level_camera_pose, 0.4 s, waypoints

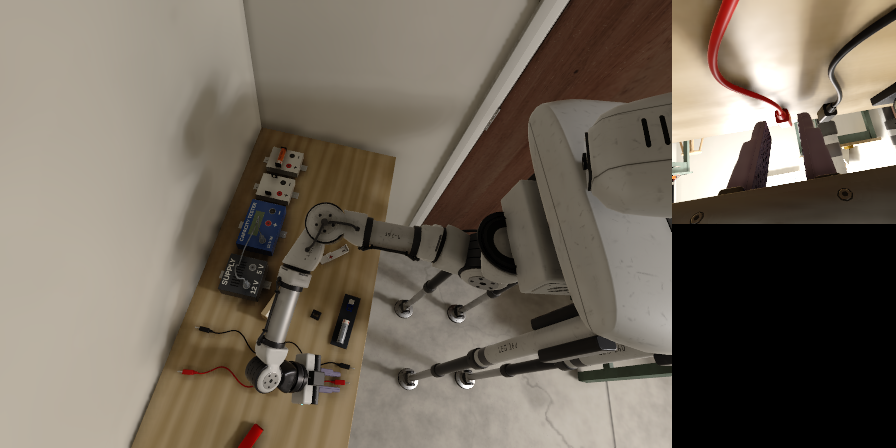R 81 1014 54, 76 65 -4, 5 0 100, 26. Base. Camera 1036, 7 89 45, 100 -8 0
R520753263576565496505500600026 B500500500

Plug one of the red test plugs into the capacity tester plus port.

R523755263576565496505500600026
